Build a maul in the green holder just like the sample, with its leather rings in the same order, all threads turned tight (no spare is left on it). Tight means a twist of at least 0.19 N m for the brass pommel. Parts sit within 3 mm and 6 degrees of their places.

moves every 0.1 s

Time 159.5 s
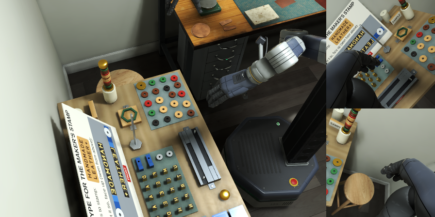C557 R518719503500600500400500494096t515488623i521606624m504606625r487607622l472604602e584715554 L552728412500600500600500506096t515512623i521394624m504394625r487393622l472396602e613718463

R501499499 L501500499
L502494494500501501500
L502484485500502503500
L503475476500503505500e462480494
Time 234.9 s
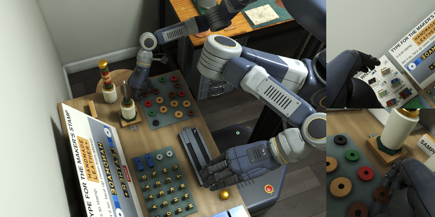C557 R479797458521596483438500422014t518525606i517567607m506543571r490540563l479539557e554740517 L538687330475597495595526519096t515512623i521394624m504394625r487393622l472396602e535657393

Ri501493498m500500497r500500497l501500498
Rt500506498i502492497m500500497r500500497l500500498
Rm500500497r500500497l500500498
R501499499i501491497m500500497r500500497l500500498
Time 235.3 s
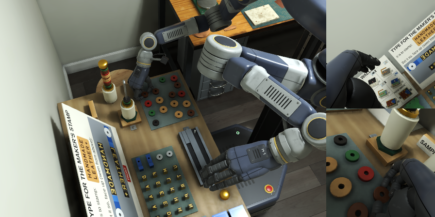C557 R479797458521596483438500422014t518526606i518567608m506544568r490540560l479539554e554740517 L538687330475597495595526519096t515512623i521394624m504394625r487393622l472396602e535657393

R501493499i500492497m500500497l500501498
R500486499500501500500t499504499m500500497r500501498l500501498
R499475497500506500500t499502499i501495498m500500497
R497466493500511500500t499501499m500501498r499501499l500501499e502499503
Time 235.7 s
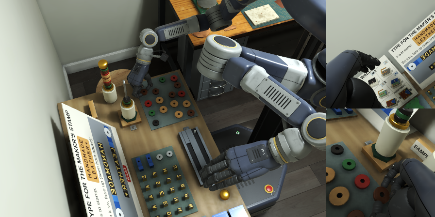C557 R478789457520596481433500426014t518526606i517567608m506544564r491541558l479540552e555740517 L538687330475597495595526519096t515512623i521394624m504394625r487393622l472396602e535657393

R496458489500515500500m500501500r499502500l500501500e500499503
R495452487500517500500t500502499
R494450486500518500500t500503499i501494498r500502499
R494450486500518500500t500504498m500500499l500500499
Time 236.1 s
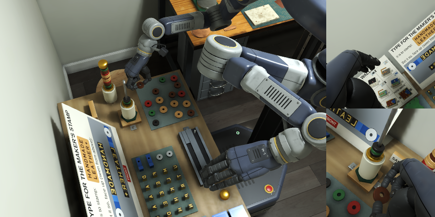C557 R476769451515596477416500445015t518526606i517567608m506545564r490543557l478541552e554740518 L538687330475597495595526519096t515512623i521394624m504394625r487393622l472396602e535657393

R494450486500519500500t499505498i501493497
R494450486500519499500i501492497
R494450486500518499500t500506498r500500499e464486501
R494451485500518500500l500501500e459482500
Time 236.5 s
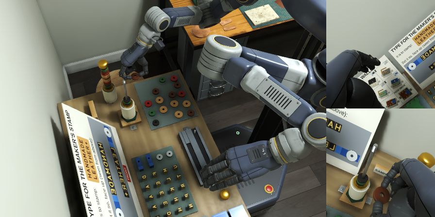C557 R472747445508596474405500470014t517526606i517567608m506545563r490543556l478541551e543736517 L538687330475597495595526519096t515512623i521394624m504394625r487393622l472396602e535657393

R493453484500519500500e455479494
R492457482500518500500i502491496e454477488
R489471476500511500500e460479484
R486487472e469484483
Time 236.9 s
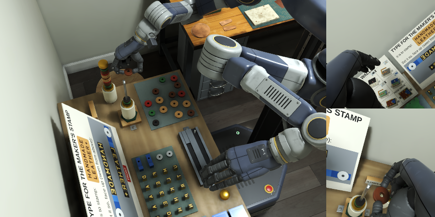C557 R467732436503596473400500491014t518526607i518567608m506545563r490543556l478542551e524727512 L538687330475597495595526519096t515512623i521394624m504394625r487393622l472396602e535657393

R489500478t500505498i501493497e483492487
R494506487t499502498i500495498e495499493
R498505495t499501499i500496499e499501497
R501502499m500500501r500500501l501499501
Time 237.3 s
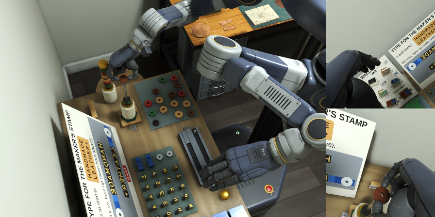C557 R465733431503596473400500490015t517526606i517567608m506545563r490543556l478542551e520725508 L538687330475597495595526519096t515512623i521394624m504394625r487393622l472396602e535657393

Ri501496498
hold
R501500500
R501501500
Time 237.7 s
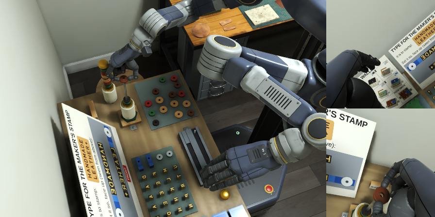C557 R465734431503596473400500490015t517526606i518567608m506545564r490543557l478541552e520725508 L538687330475597495595526519096t515512623i521394624m504394625r487393622l472396602e535657393

R501503500
R501506500
R502509500499500500500
R502513501497500500500
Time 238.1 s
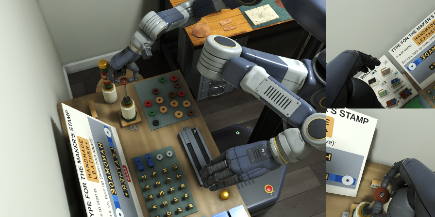C557 R465737431503596472400500490015t517526606i518567608m506545564r490543557l478541552e521727508 L538687330475597495595526519096t515512623i521394624m504394625r487393622l472396602e535657393

R501518501495500500500
R501527500494500500500
R501533500494500500500t500502499m500500501r500499501l500500501e527518501
R501537501496500500500e526516500
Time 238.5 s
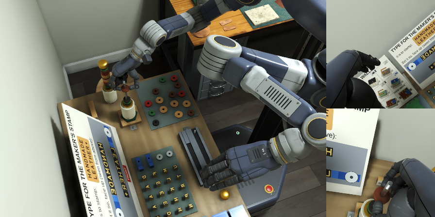C557 R465750430504593464400500490015t517526606i518567608m506545564r490542558l478541552e532734509 L538687330475597495595526519096t515512623i521394624m504394625r487393622l472396602e535657393

R501539500e523514497
R501533500i500495499e517511496
R502524500t500501499i500497499e512507497
R502512500t500501500i500499500
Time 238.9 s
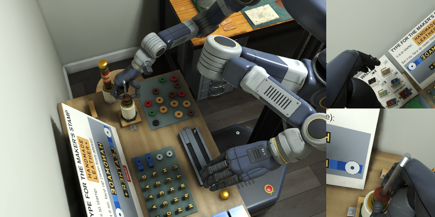C557 R465763430504593463400500490015t517526606i517567608m506545565r490542558l478541553e540739508 L538687330475597495595526519096t515512623i521394624m504394625r487393622l472396602e535657393

R501503500t500499500i500501500
Rt500497500i500502499
Rt499496500i500503500
Rt499495500i500504500
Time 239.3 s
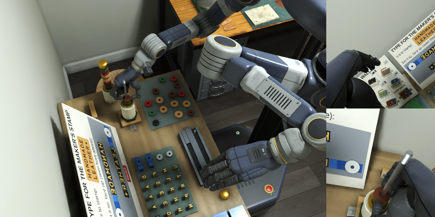C557 R465763430504593464400500490019t517523606i517570608m506545565r490542558l478541553e540739508 L538687330475597495595526519096t515512623i521394624m504394625r487393622l472396602e535657393

Ri499504500m500499504r500500502l501498502
Rm500500506r500500504l501498503
Rm500499507l500499502
Rm500500505r500500503l500500502
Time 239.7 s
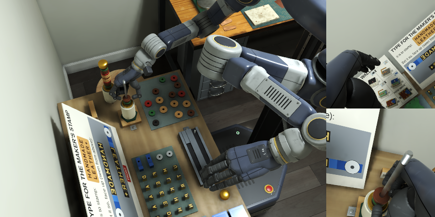C557 R465763430504593464400500490023t516520606i516573608m506544572r490542562l478539555e540739508 L538687330475597495595526519096t515512623i521394624m504394625r487393622l472396602e535657393

Rl500500502
Rm500500502r500500502
Rr500500502l500500502
R502499501
R503494507500497500500r500499501l500500502
R505489513500494501500r500499501
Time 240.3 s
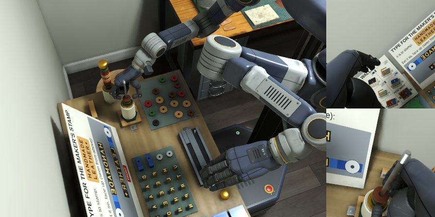C557 R465762431504593464401500488023t516520606i516573608m506543574r490541565l478539558e541739508 L538687330475597495595526519096t515512623i521394624m504394625r487393622l472396602e535657393

R508485515501489501500l501500501
R512485515501484501500r500499501
R513489514501482501500
R513495514501482501500
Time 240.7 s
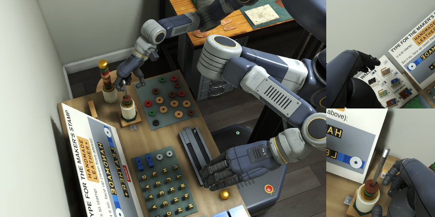C557 R469757438510594466405498468023t516520606i516573608m506543574r490540566l479539559e543737515 L538687330475597495595526519096t515512623i521394624m504394625r487393622l472396602e535657393

R513504514501482500500e504493516
R514512514501482500500
R514519515501482501500
R514522514501481501500
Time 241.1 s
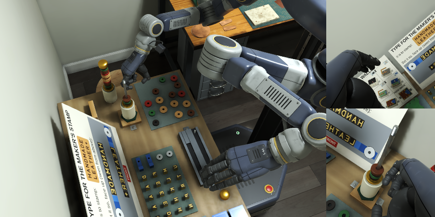C557 R475761445517594472418498443023t516520606i516573608m506543574r490540566l479539559e547736520 L538687330475597495595526519096t515512623i521394624m504394625r487393622l472396602e535657393

R514524514501482501500
R514524514501482501500
R514524514501482501500
R513524514502482501500
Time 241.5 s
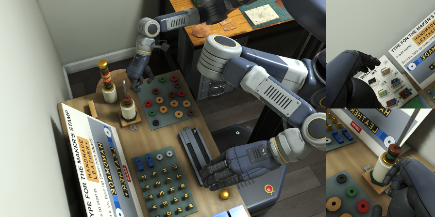C557 R481772451523595478436498423023t516520606i516573608m506543574r490540566l479539559e550736522 L538687330475597495595526519096t515512623i521394624m504394625r487393622l472396602e535657393

R514524514502482501500
R514524514501481501500
R514524514501482501500e495495505
R514523513501482501500
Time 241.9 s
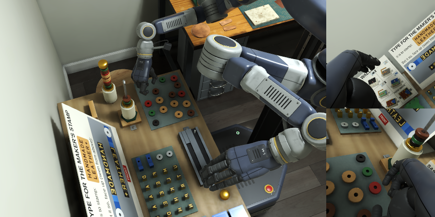C557 R487783458526596487460499408023t516520606i516573608m506543574r490540566l479539559e550735524 L538687330475597495595526519096t515512623i521394624m504394625r487393622l472396602e535657393

R513522513501483501500
R512520511501485501500
R508511507501491501500
hold
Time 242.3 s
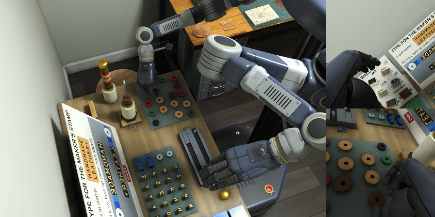C557 R491791463527596494480499402023t516520606i516573608m506543574r490540566l479539559e549734524 L538687330475597495595526519096t515512623i521394624m504394625r487393622l472396602e535657393

hold
hold
R501506500
R502512500
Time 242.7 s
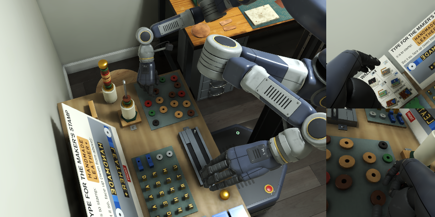C557 R491793463527596494480500402023t516520606i516573608m506543574r490540566l479539559e549734524 L538687330475597495595526519096t515512623i521394624m504394625r487393622l472396602e535657393

R502514500
R501512500
R501506500
hold
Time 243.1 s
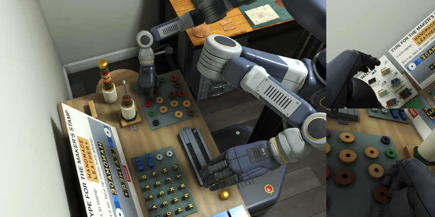C557 R491797463527596494480500402023t517520606i516573608m506543574r490540566l479539559e549735523 L538687330475597495595526519096t515512623i521394624m504394625r487393622l472396602e535657393

Rt500503500i500496500
Rt501504500i501495500
Ri501495500
Rt500504500i500495500
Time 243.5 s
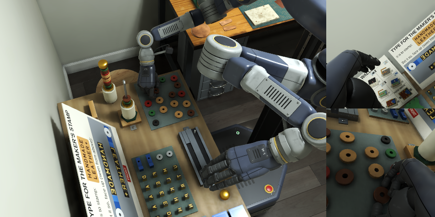C557 R491797463527596494480500402018t517523606i517568608m506543574r490540566l479539559e549735523 L538687330475597495595526519096t515512623i521394624m504394625r487393622l472396602e535657393

R501500499i500495500
Rt500503500i501495500
Rt499500500i500499499
Rt500503499i501497498m500500497r500500498l500500498
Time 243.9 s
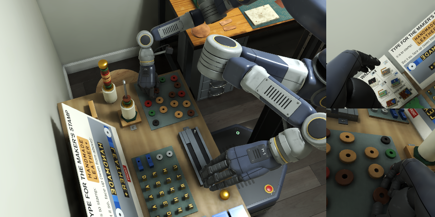C557 R491797463527596494480500402015t517524606i517566608m506543574r490540566l479539559e549735523 L538687330475597495595526519096t515512623i521394624m504394625r487393622l472396602e535657393

Rt500506498i501494497r500500497
Rm500500497l501500497
Rt500507498i501491497m500500497r500500497
Rm500500497r500500497l501500498
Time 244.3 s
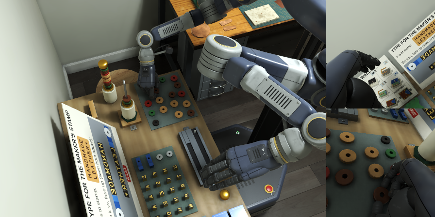C557 R491797463527596494480500402014t517526606i517566608m506544570r490540562l479539556e549735523 L538687330475597495595526519096t515512623i521394624m504394625r487393622l472396602e535657393

Rm500500497r500500497l500500498
Rm500500497r500500497l500500498
hold
Rm500500497r500501497l500501498
R501494499
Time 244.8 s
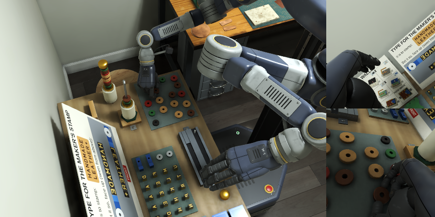C557 R491797463527596494480500402014t517526606i517566608m506544566r491540559l479540554e549735523 L538687330475597495595526519096t515512623i521394624m504394625r487393622l472396602e535657393

R500487498500501500500
R497478496500507500500t500504498i501493497m500501498r499501499l500501498e501497506
R494472492500513500500t500502498i501495498l500501499
R493468490500517500500m500501500r499502500
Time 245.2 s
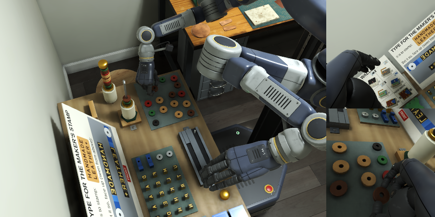C557 R489789461526596492470500405014t518526607i517566608m506544563r490541557l479541551e550735524 L538687330475597495595526519096t515512623i521394624m504394625r487393622l472396602e535657393

R492467489500519500500
R491468489500519500500l500500501
R491468488500519500500t500503499i501494498
R492468488500519500500r500500499l500500499
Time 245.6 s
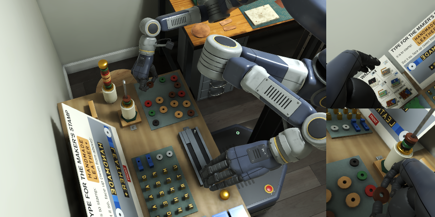C557 R485775456523596485444500417015t518526606i517566608m506545564r490543557l478541552e553736524 L538687330475597495595526519096t515512623i521394624m504394625r487393622l472396602e535657393

R492468488500518500500l501500500e496499500
R492468488500518500500e492498500
R492468489500519500500m500500499e490498498
R492468488500519500500t499502498i500495498m500499500
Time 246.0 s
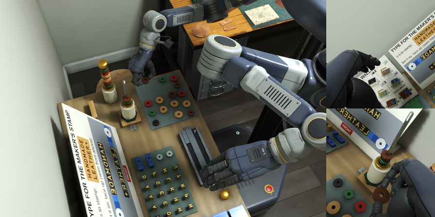C557 R481761451517596479423500436015t518526607i517566608m506545564r490542557l479541552e550735524 L538687330475597495595526519096t515512623i521394624m504394625r487393622l472396602e535657393

R492468488500519500500t499503498i501494498
R491468488499519500500t499504498i501493497m500501500
R492467488499519500500m500501499l500500499
R492468488500519500500t500505498i501492497r500501499
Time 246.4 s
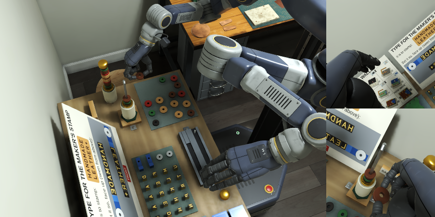C557 R476746445511596474408500461015t517526607i517566608m506545564r490542557l479541552e542734521 L538687330475597495595526519096t515512623i521394624m504394625r487393622l472396602e535657393

R492469488501519500500e466486493
R491471487500518500500e463483490
R489473485500517500500t500506497i502491496
R485481479500511500500t500507497
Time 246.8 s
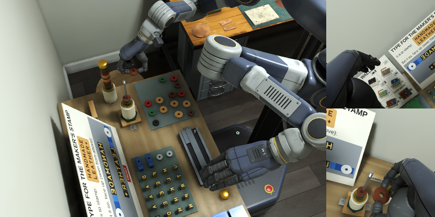C557 R472734439504596473401500487015t517526607i517566608m506545563r490543556l478541551e527727516 L538687330475597495595526519096t515512623i521394624m504394625r487393622l472396602e535658393

R482491476t500506497
R485501481t500505498i501492497
R491506488t500504498i501493497
R497505495t500503498i501494497m500500499
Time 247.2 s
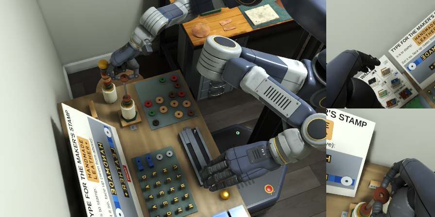C557 R465733431503596473400500490015t517526607i518566608m506545563r490543556l478541551e519723510 L538687330475597495595526519096t515512623i521394624m504394625r487393622l472396602e535657393

Rt500502499i501495498m500500501
Rr500499501l500500501
Ri500495498
Rm500499501
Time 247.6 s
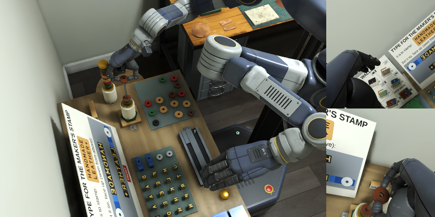C557 R465734431503596473400500490015t518526607i518566608m506545564r490542557l478541552e519724510 L538687330475597495595526519096t515512623i521394624m504394625r487393622l472396602e535657393

R501501500
R501503501
R501506501
R501511501499500500500
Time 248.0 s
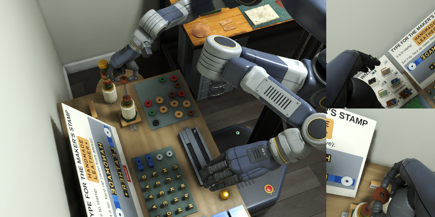C557 R465735431503596473400500490014t518526607i517566608m506544565r490542557l478541552e520725510 L538687330475597495595526519096t515512623i521394624m504394625r487393622l472396602e535657393

R501519501495500500500e517513504
R501529501492501500500e527519505
R502538500493500500500e531522502
R502543500496500500500e529520498
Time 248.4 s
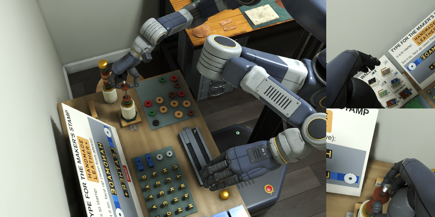C557 R465747431503593465400500490014t518526607i517566608m506544565r490542557l478541552e530732511 L538687330475597495595526519096t515512623i521394624m504394625r487393622l472396602e535657393

R501539500t499502498r500500501l501500501
R501531500
R502517500t500501500i500498500r500500499l500500499
Rt500499500i500501500r500500499l499500499
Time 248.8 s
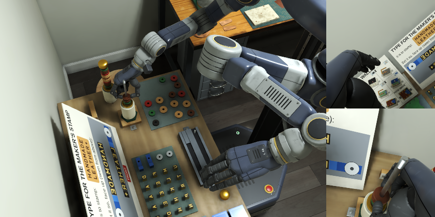C557 R465761431503593463400500491014t517526607i517567608m506544565r490542558l478541552e538738510 L538687330475597495595526519096t515512623i521394624m504394625r487393622l472396602e535657393

R501499501t500497500i500502500
Rt500496500i500503499
Rt500495500i500504499
Rt499497500i499505500m500499504r500498503l501499504
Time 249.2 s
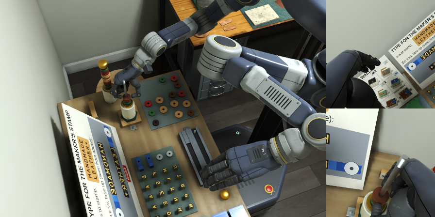C557 R465761431503593463400500491020t518521607i517570608m506544565r490542557l477541551e538738510 L538687330475597495595526519096t515512623i521394624m504394625r487393622l472396602e535657393

Ri499504500m500500506r500498506l501499503
Rm500500506l502498504
Rm500500505r500500504l501498503
Rm500500504r500501503l501499503
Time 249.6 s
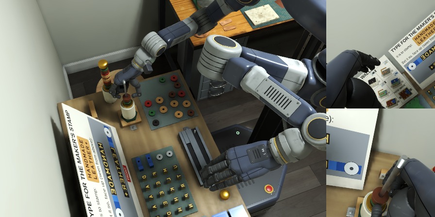C557 R465761431503593463400500491023t517520607i516574608m506544572r490540563l479539556e538738510 L538687330475597495595526519096t515512623i521394624m504394625r487393622l472396602e535657393

Rr500500502
Rr500500502l500500502
R501498501500499500500
R502490505500496500500
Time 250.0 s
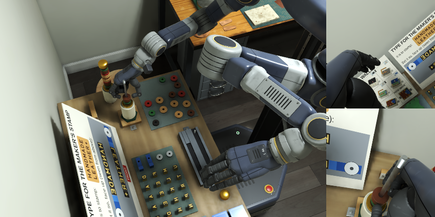C557 R465761431504593463400500490024t517520607i516574608m506544574r490540566l479538559e538737510 L538687330475597495595526519096t515512623i521394624m504394625r487393622l472396602e535657393

R503481510501493501500
R504475512501488501500
R505475513502483501500
R505482519502481501500e493483523
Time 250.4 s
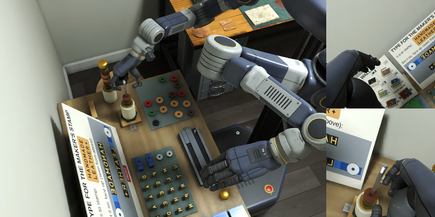C557 R466752436508594466404499473024t517520607i516574608m506544574r490540566l479538559e535733516 L538687330475597495595526519096t515512623i521394624m504394625r487393622l472396602e535657393

R504491526501481501500
R504496531501481500500
R504499532502481501500
R504501530502480501500
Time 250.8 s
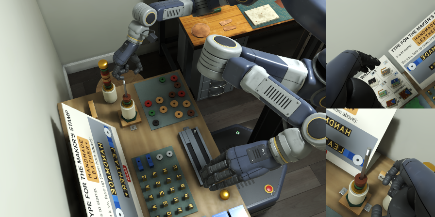C557 R467749449516595472415499447024t517520607i516574608m506544574r490540566l479538559e537728525 L538687330475597495595526519096t515512623i521394624m504394625r487393622l472396602e535657393

R505504526501480501500
R506507521501482501500
R507513515502484501500
R511526506502487501500
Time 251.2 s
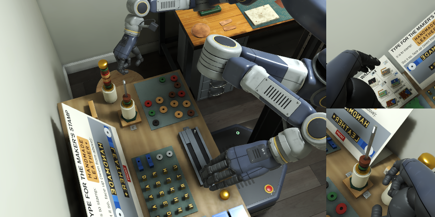C557 R470753458521596479433499426024t517520607i516574608m506544574r490540566l479538559e538726529 L538687330475597495595526519096t515512623i521394624m504394625r487393622l472396602e535657393

R516538497501491500500e511511495
R519544488501493500500e513514491
R518547482501493501500e512516486
R518548480501493501500e511516484
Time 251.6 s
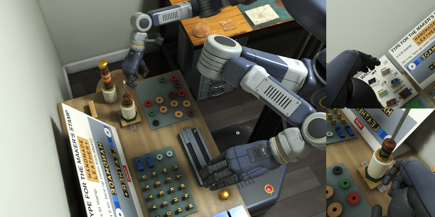C557 R477772455523596483443500418024t517520607i516574608m506544574r490540566l479538559e544732525 L538687330475597495595526519096t515512623i521394624m504394625r487393622l472396602e535657393

R518547480501494500500e509514484
R516541482501495500500e507511486
R513532486500496501500e504508489
R507517493500498501500
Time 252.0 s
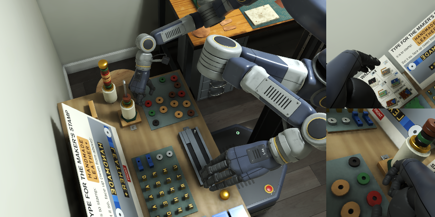C557 R483790447524596486450500413024t517520607i516574608m506544574r490540566l479538559e547737519 L538687330475597495595526519096t515512623i521394624m504394625r487393622l472396602e535657393

R503505498
hold
hold
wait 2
R501505500
